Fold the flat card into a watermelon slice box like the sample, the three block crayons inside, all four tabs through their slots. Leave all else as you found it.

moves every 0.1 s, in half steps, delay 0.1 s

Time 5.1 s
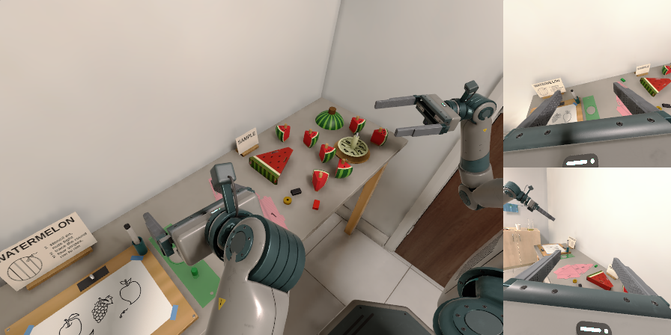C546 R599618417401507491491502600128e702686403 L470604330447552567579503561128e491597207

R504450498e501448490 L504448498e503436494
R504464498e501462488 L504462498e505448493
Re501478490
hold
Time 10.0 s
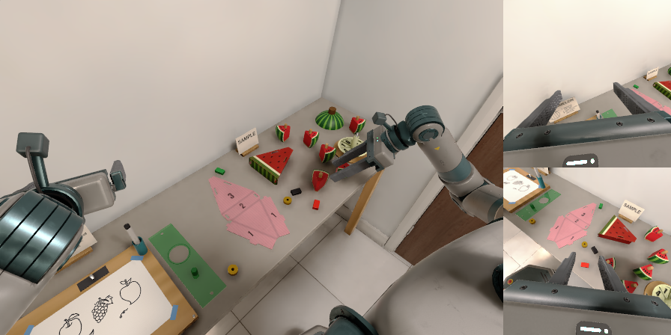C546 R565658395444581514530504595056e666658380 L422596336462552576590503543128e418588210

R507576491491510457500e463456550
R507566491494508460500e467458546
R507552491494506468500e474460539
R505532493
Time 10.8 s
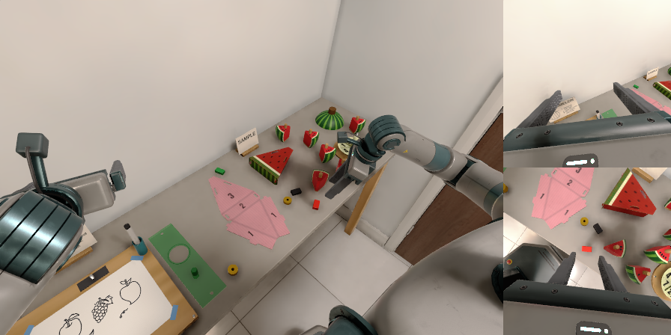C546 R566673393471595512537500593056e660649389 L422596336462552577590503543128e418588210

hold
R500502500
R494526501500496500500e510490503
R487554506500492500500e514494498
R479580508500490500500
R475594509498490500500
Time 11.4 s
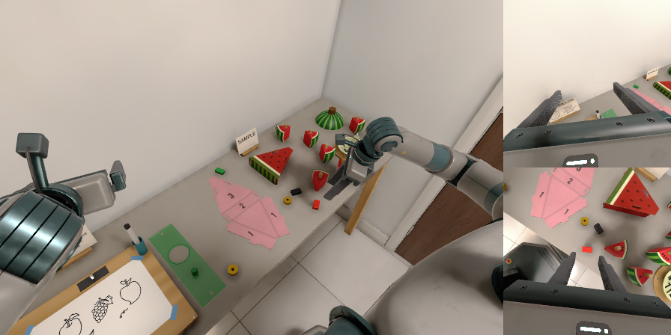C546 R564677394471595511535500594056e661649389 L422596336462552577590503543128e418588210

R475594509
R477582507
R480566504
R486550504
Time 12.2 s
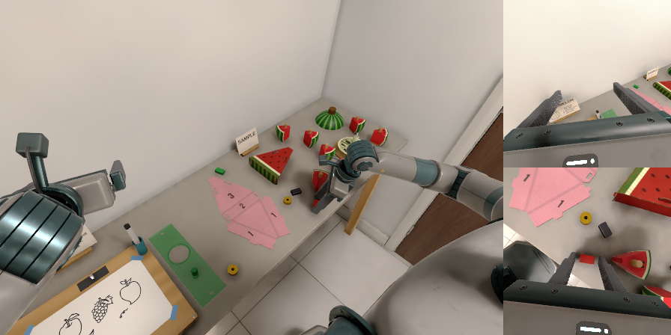C546 R559697396470595509531501595056e660656384 L422596336462552577590503543128e418588210

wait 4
R504496498
hold
hold
hold
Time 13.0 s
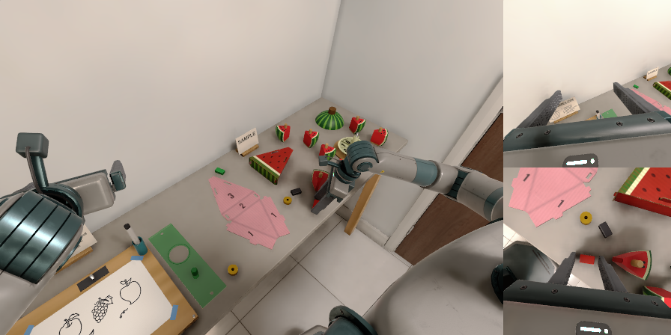C546 R559697396470595509531501595056e660656384 L422596336462552577590503543128e418588210

hold
R502498500502500500493
hold
R502498500500500500493
hold
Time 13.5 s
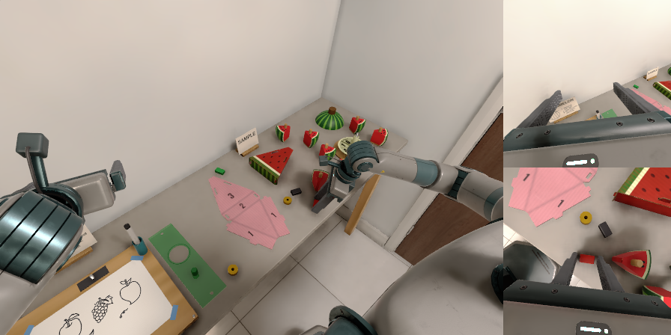C546 R559697396471595510531500595044e660656384 L422596336462552577590503543128e418588210

R502498498500500500493
hold
R502500498500500500493
hold
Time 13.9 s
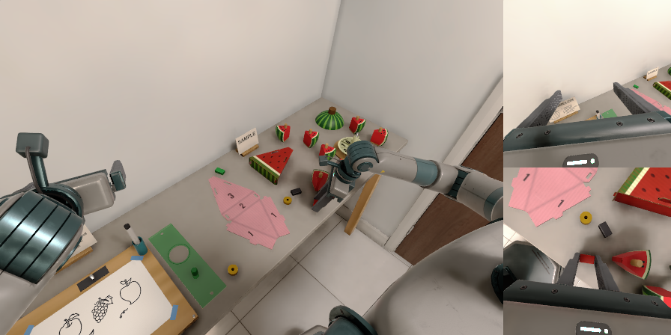C546 R559697396471595510531500595035e660656384 L422596336462552577590503543128e418588210

hold
hold
R502500500500500500493
R502500500500500500504
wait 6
R502470500
R500438500
R498400498
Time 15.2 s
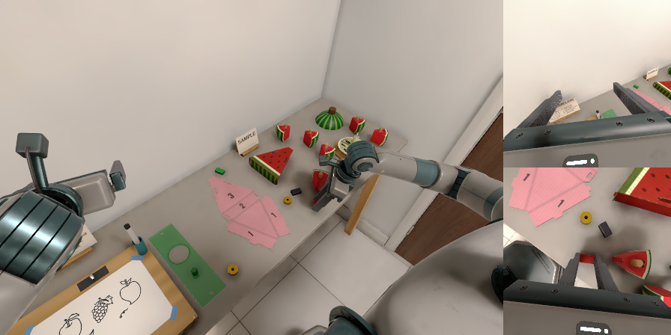C546 R559695396471595509531500595035e659655385 L422596336462552577590503543128e418588210

R492380497500502500500
R470382487500512500500e442432561
R443398476500522500500e419416571
R416430465500534500500e394410574
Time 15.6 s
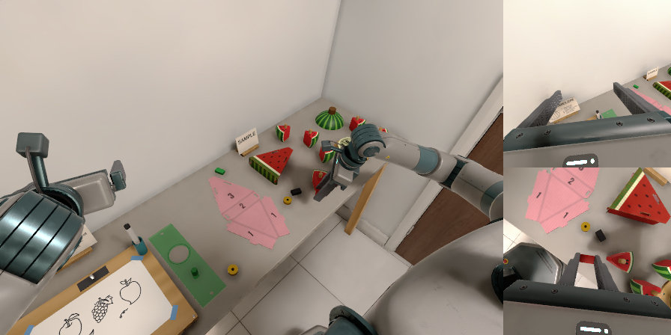C546 R556678395471595511534500594035e652646394 L422596336462552577590503543128e418588210

R397460457500540500500e372420565
R388482452500544500500e357434550
R384494451500546500500e349434539
R382502451500546502500e344440524
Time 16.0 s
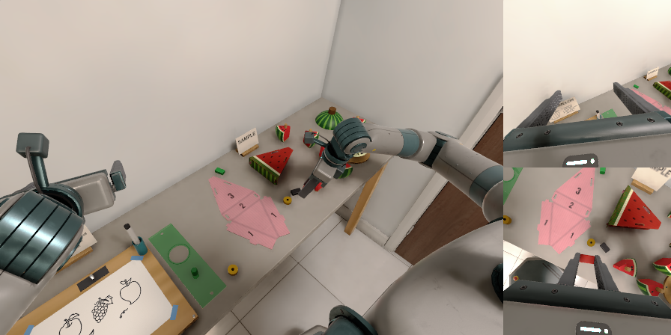C546 R540671389474595517554500584035e630634403 L422596336462552576590503543128e418588210

R382512451500542502500e348444513
R390534454500532502500e363474495
R401554457500522502500e383504481
R420564465e413528474
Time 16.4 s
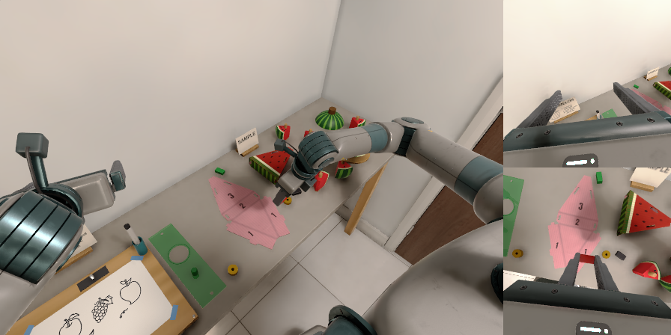C546 R523673382478595522569500572035e612628405 L422596336462552576590503543128e418588210

R439560473
R464540482
R483520490
hold
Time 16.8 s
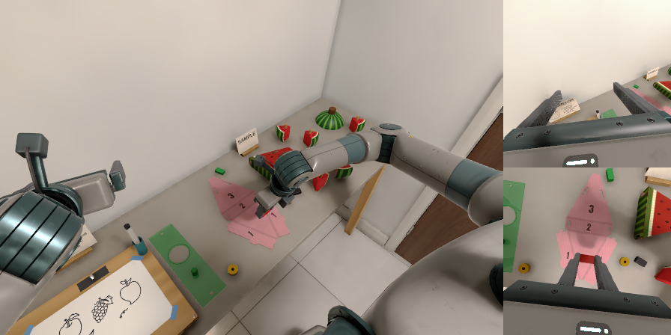C546 R511683378479595523573500568035e600632401 L422596336462552577590503543128e418588210

R500502498
hold
hold
R502520500
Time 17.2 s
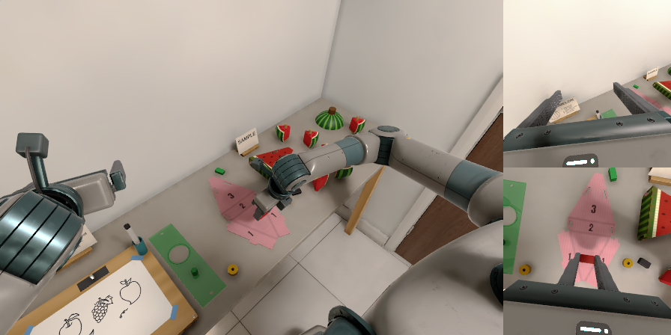C546 R511684377479595523573500568035e600633401 L422596336462552577590503543128e418588210

R504542500
R504558502
R504558502
R502548500
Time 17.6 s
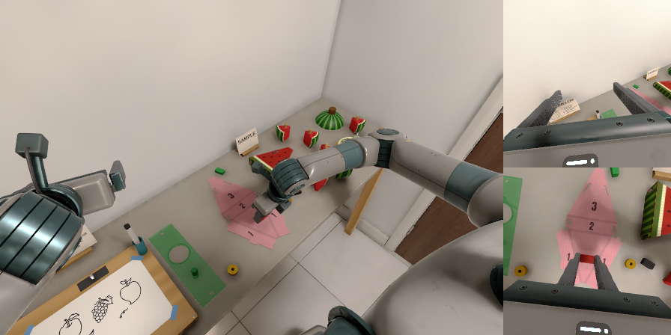C546 R511690377479595522573500568035e601637400 L422596336462552577590503543128e418588210

R502536500
R502522500
hold
hold
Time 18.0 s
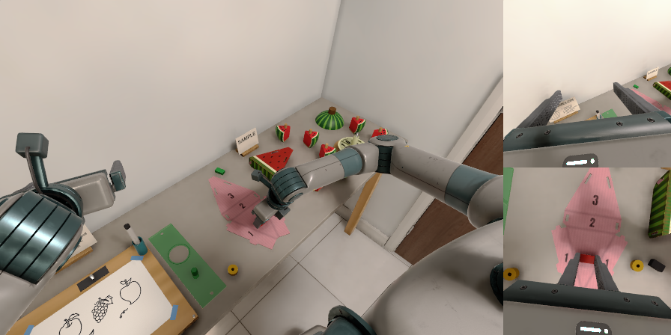C546 R511696378479595523573500568035e602640398 L422596336462552577590503543128e418588210

hold
R502500500500500500510
R502500500500500500508
hold
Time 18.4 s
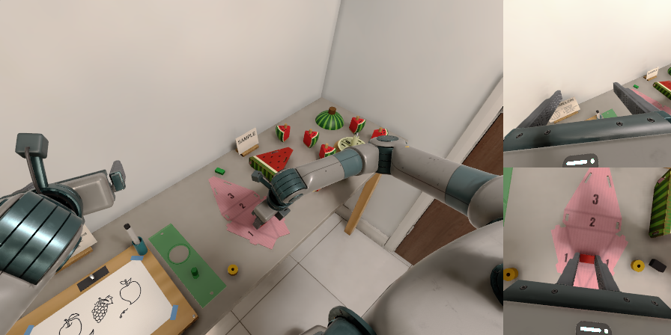C546 R511697378479595523573500568045e602640398 L422596336462552577590503543128e418588210

R502498498
R502480498
R502450498
R504412502500502500500
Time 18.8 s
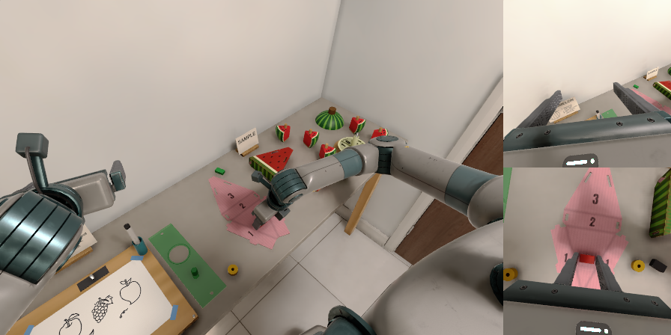C546 R511696378479595523573500568043e602639399 L422596336462552577590503543128e418588210

R508382503
R526378519502510500500e499424528
R555394540502520500500e532408539
R586428563502530500500e569422539
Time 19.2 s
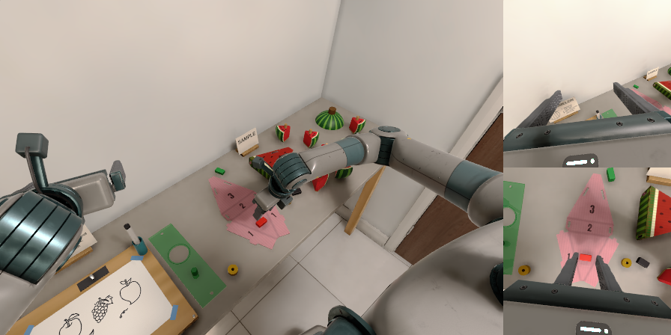C546 R513679379479595524575500567043e601628403 L422596336462552577590503543128e418588210

R608460581500538500500e596450532
R620484587500542500500e613478522
R623496591500542500500e618492513
R614500584500540500500e614496507
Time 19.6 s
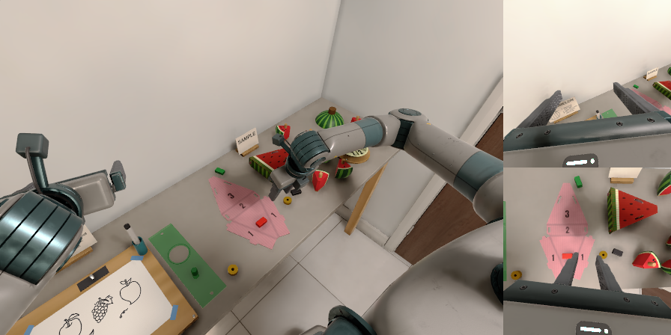C546 R529672391484595528586500550043e618622407 L422596336462552577590503543128e418588210

R601502571502534500500
R574500552502526500500
hold
R522498514
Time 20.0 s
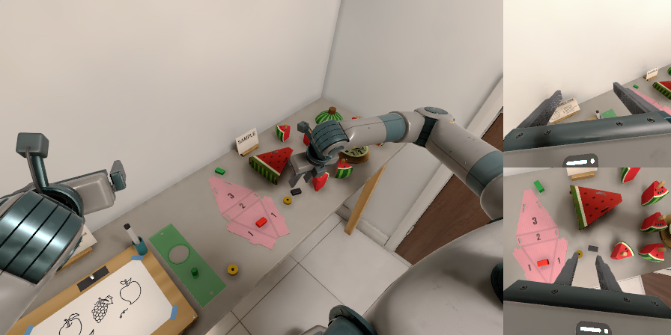C546 R544672402489595531594500534043e631621407 L422596336462552577590503543128e418588210

hold
hold
hold
R499526510500500500505
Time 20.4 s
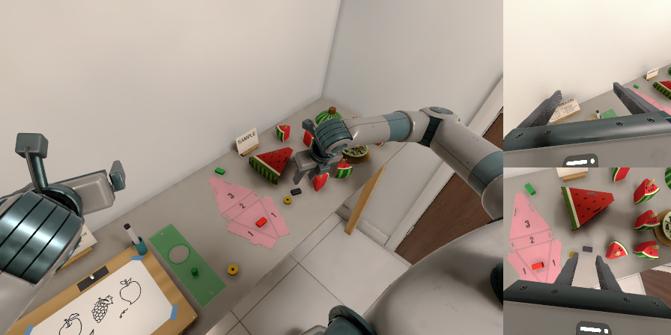C546 R545672403490595531595500532043e632621407 L422596336462552577590503543128e418588210

R498554520
R495584529
R494596533
R494594533
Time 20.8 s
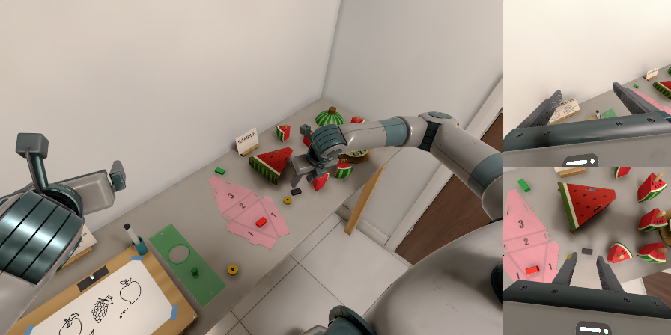C546 R544683407490595531595500532048e633627406 L422596336462552577590503543128e418588210

R493584529
R494566523
R496550515
R499532508e500510496
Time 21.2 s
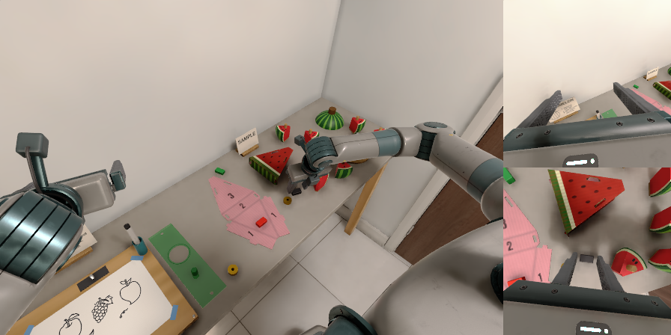C546 R543695411490595531595499532048e634633404 L422596336462552577590503543128e418588210

hold
R502504502
hold
hold
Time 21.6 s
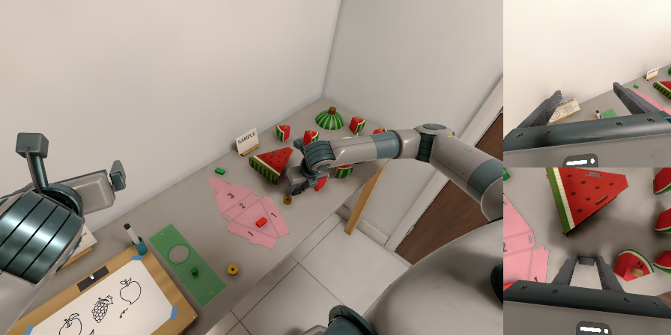C546 R543697412490595531595500532048e634633404 L422596336462552577590503543128e418588210

hold
R502498500500500500493
hold
hold
R502498498500500500493
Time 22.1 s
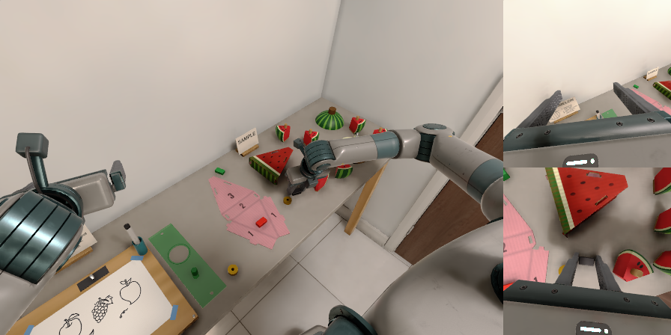C546 R543697412490595531595500532041e634633404 L422596336462552577590503543128e418588210

hold
R502498498500500500493
hold
R502498500
hold
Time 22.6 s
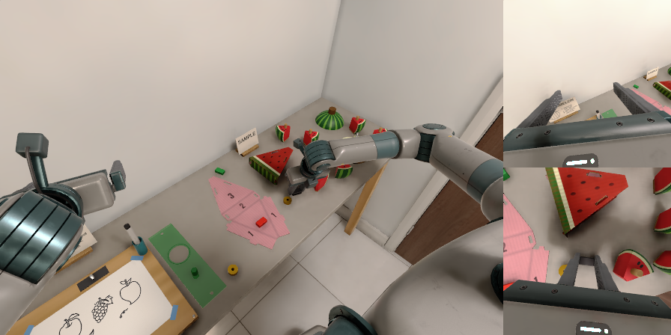C546 R543697412490595531595499532035e634633404 L422596336462552577590503543128e418588210

hold
R502468500
R502436500
R498398498
R493380495498496500500
R470382483498486500500
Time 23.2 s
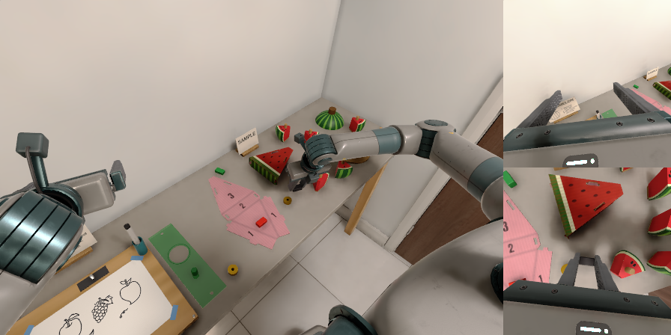C546 R542687412490595531595500532035e633627406 L422596336462552577590503543128e418588210

R442400470500474500500
R419434457500462500500
R404464450500456500500e418474505
R395488445500454500500
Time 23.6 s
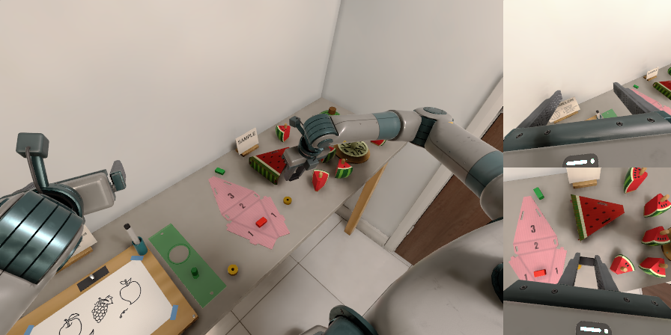C546 R533673407486595529589500545035e623620408 L422596336462552577590503543128e418588210

R391506444500454502500
R393530446500464502500
R400554449500474502500
R417564457
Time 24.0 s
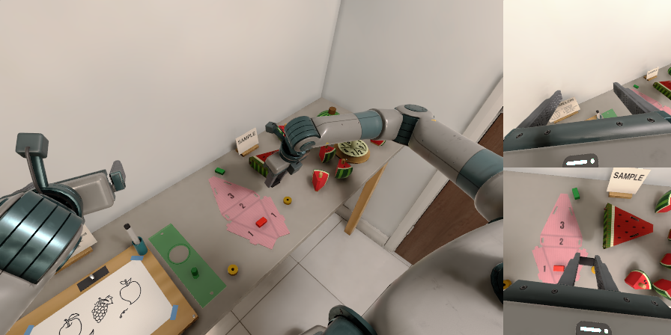C546 R516674399480595525576499565035e609621406 L422596336462552576590503543128e418588210

R436562465500492502500
R461542478
hold
hold
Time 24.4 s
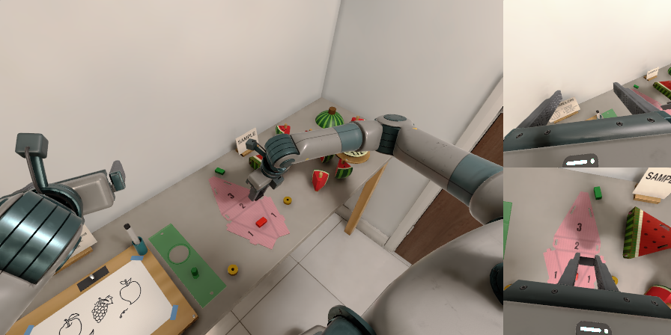C546 R506684394478595524573500568035e601626403 L422596336462552577590503543128e418588210

hold
hold
hold
R504522500
R504542500
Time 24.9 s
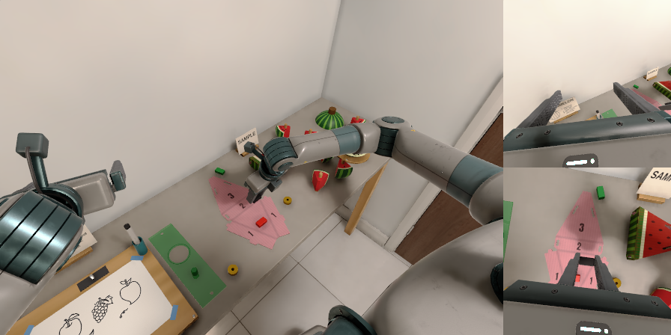C546 R505684394478595524573500568035e601627403 L422596336462552577590503543128e418588210

R504558500
R502556500
R504548498
R502536498
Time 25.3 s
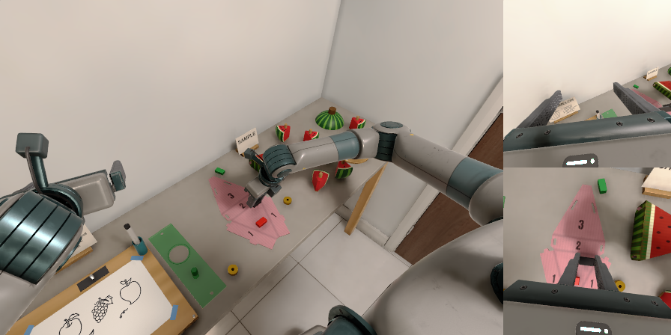C546 R505693394478595524573500568035e602632402 L422596336462552577590503543128e418588210

R502522498
hold
R502502500
hold
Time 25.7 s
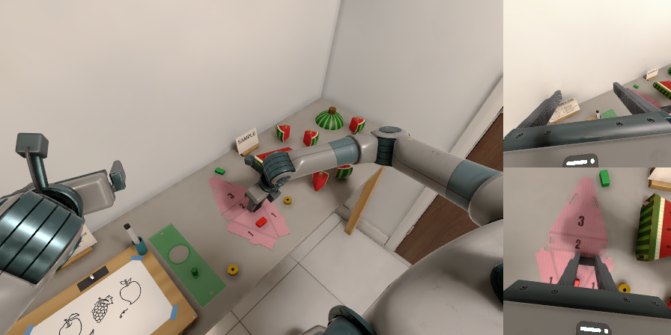C546 R505697394478595524573500568035e602634401 L422596336462552577590503543128e418588210

hold
R502498500500500500510
R502498500500500500508
hold
hold
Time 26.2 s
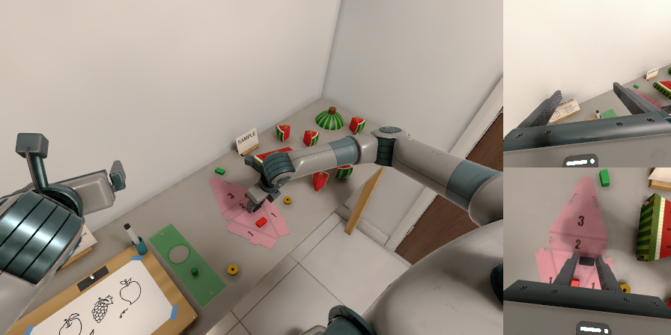C546 R505697394478595524573500568043e602634401 L422596336462552577590503543128e418588210

R502482500
R502456500
R502424500e492454515
R502396500
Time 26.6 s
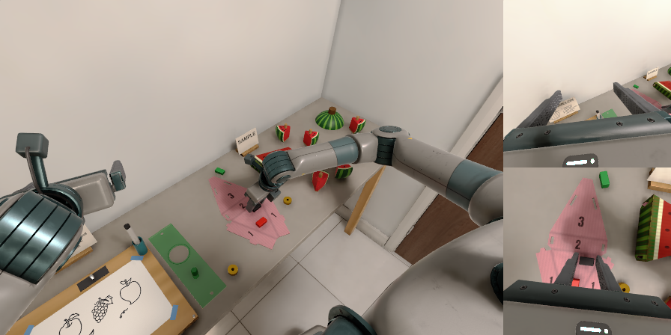C546 R505693394478595524573500568043e602631402 L422596336462552577590503543128e418588210

R491386513500498500500
R476390535500494500500
R457414561500488502500
R441446583502484502500
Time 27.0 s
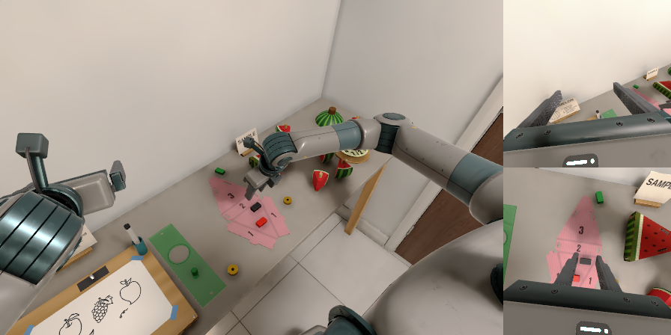C546 R503677397477595524572500569043e599620405 L422596336462552577590503543128e418588210

R432474596502480502500
R425490603502478504500
R423496605502478504500
R423498607503478506500
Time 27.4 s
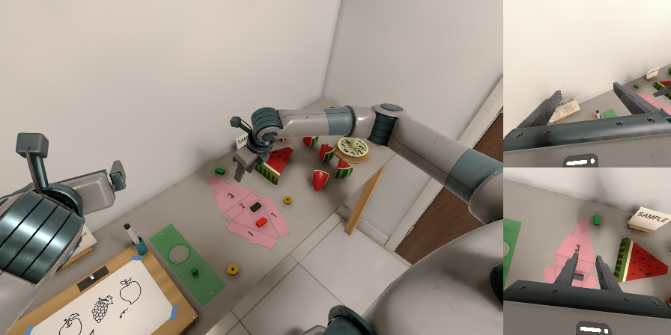C546 R492672412475594521564500577043e593616404 L422596336462552577590503543128e418588210

R431498598502480504500
R443498585504484504500
R459498561504488504500
hold
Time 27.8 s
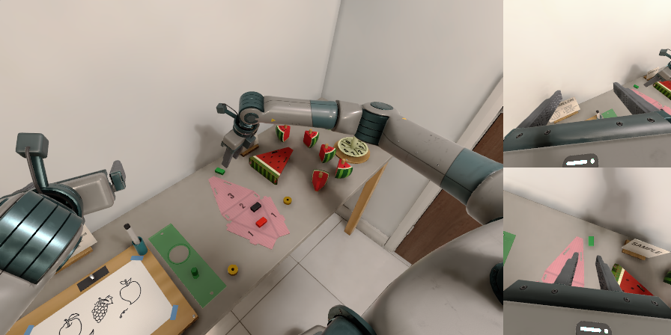C546 R482672426472594519557501582043e586614402 L422596336462552576590503543128e418588210

hold
R498498504
hold
hold
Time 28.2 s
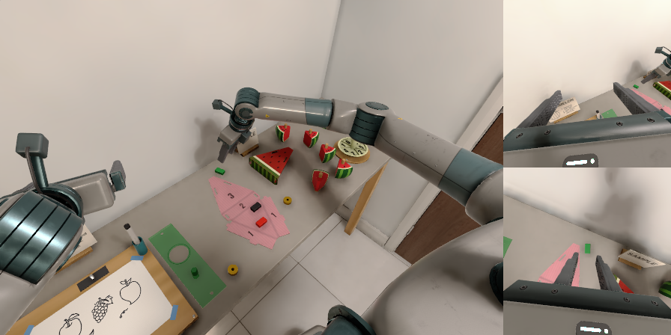C546 R479672430470593519554500584043e584613401 L422596336462552577590503543128e418588210

hold
R495526507500494500489
R487554513500488500500
R478582521500484500500
R472594521500484502500
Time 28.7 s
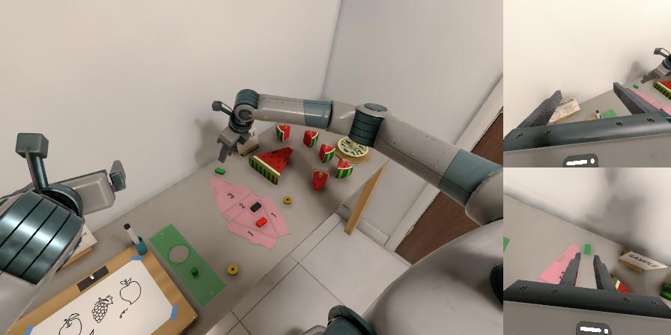C546 R478677432469593518551500586032e581616399 L422596336462552577590503543128e418588210

R472594519
R474582517
R479566510
R485548508
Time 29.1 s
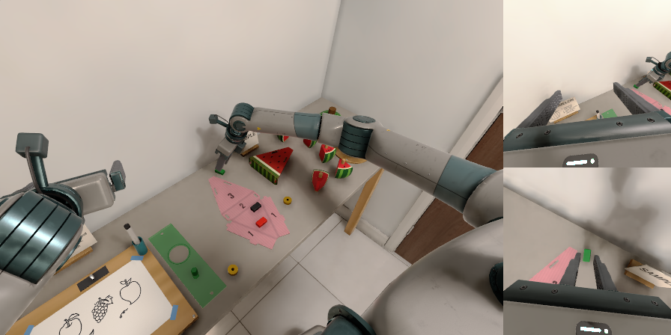C546 R473692435468593516546501589032e574623394 L422596336462552576590503543128e418588210

R492530505
hold
hold
hold
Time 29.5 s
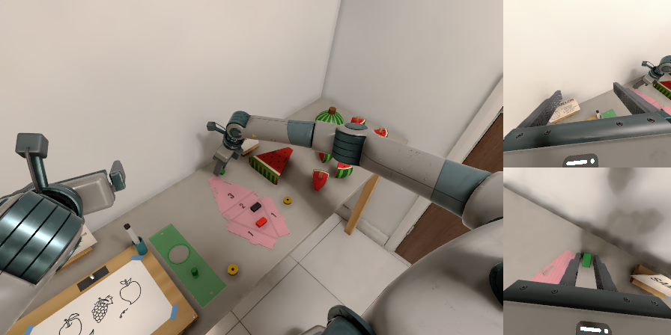C546 R471697436468593516546500589032e572624392 L422596336462552577590503543128e418588210

hold
R502498498500500500493
hold
R502498498500500500493
hold
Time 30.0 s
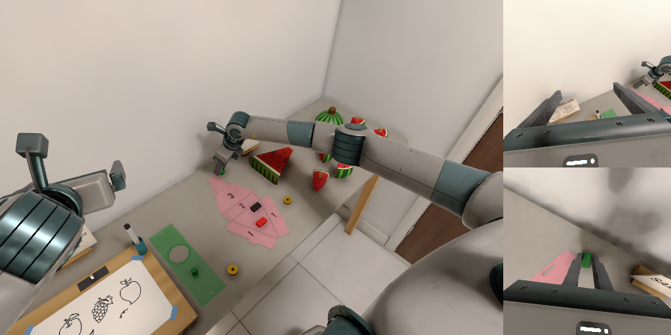C546 R471697436468593516546500589019e572624392 L422596336462552577590503543128e418588210

R504496498500500500493
hold
hold
hold
hold
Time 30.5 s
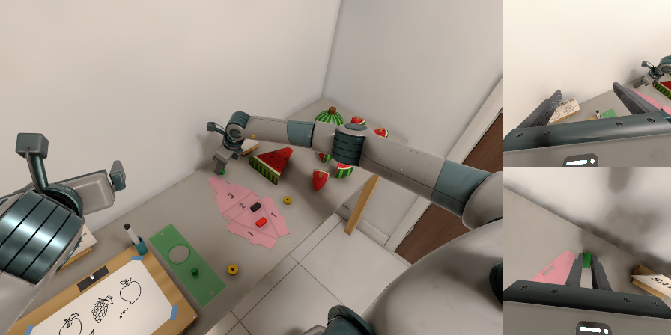C546 R471697436468593516546500589019e572624392 L422596336462552577590503543128e418588210

hold
hold
R504496500
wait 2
R502466500 L504498500500500500460
R504432498 L504502500498500500460
R504392496 L512520501493496495460
R510374485500502500500 L521542504485494490460
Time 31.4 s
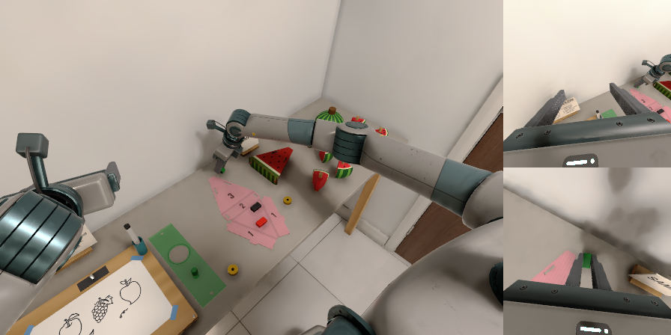C546 R471691436468593517546500589019e573620394 L422597336462552576590503543086e417589211

R521382457500510500500 L533568508478490482460
R538406427500516500500 L538588512471488479460
R551442398498524500500 L544598511467486477460
R561468380498528500500 L547602511465484476482
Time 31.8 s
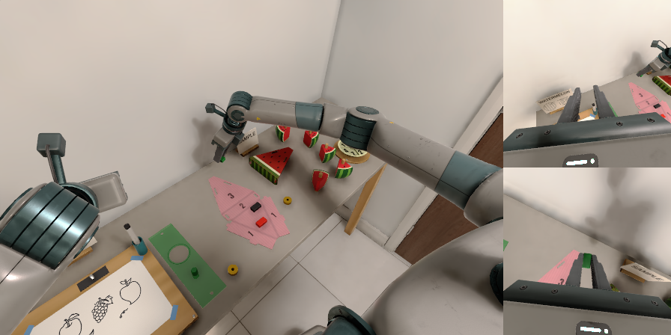C546 R474674429468593519551500586019e581614400 L426608338464564568588500547005e412599227

R566488370498530500500 L547602511463484476500
R567498364498530498500 L547602511463484476500
R567502364498530498500 L549602511463484476500e494538605
R565510366498528498500 L549602509465484474500e497520583
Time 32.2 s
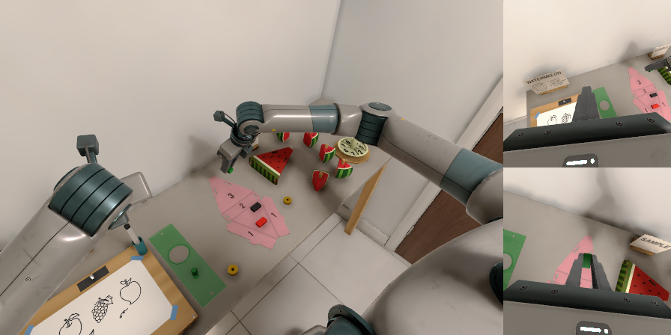C546 R484671409471593524564500577019e588616402 L434624340469580551584498555000e410609247

R562530372498522498500 L549600509465484474500e498504571
R557554381498516498500 L549600509465484474500e499500564
R547566402 L549598509465484476500e501504566
R536564426 L547594509467486476500e505506562
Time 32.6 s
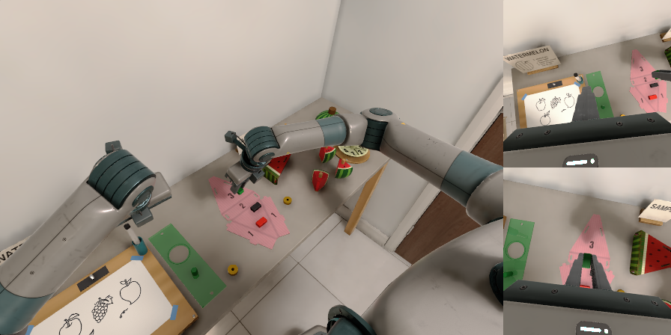C546 R493676390475593526572500569019e589622401 L441641341478592531578498562000e410609258

R523544453500502500500 L543582507471488479500e506512556
L535564504476490483500
L524540501
hold
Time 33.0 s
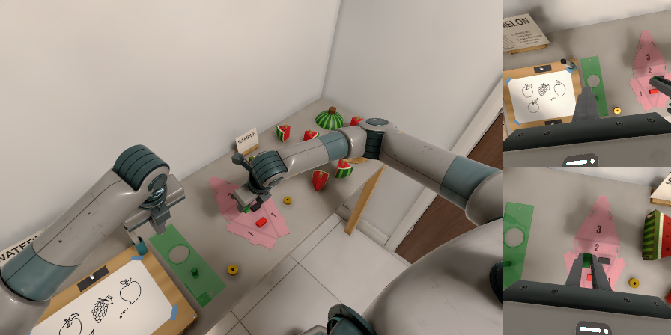C546 R496683382475593527573500568019e590626400 L447654343487598515574500567000e411611265

hold
L504500500
R502498498
hold
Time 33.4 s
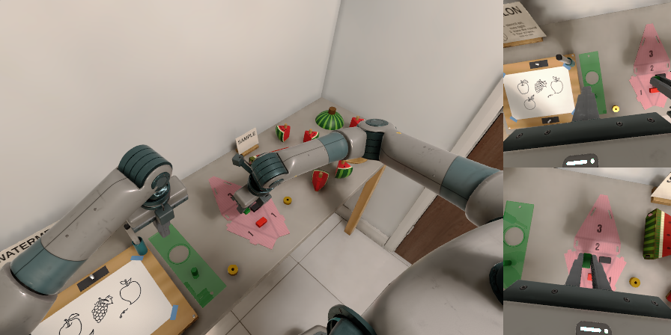C546 R496684382475593527573500568019e590626400 L448656343488598513573500568000e411611266

hold
hold
L504496498
hold
L504494498
L504496500
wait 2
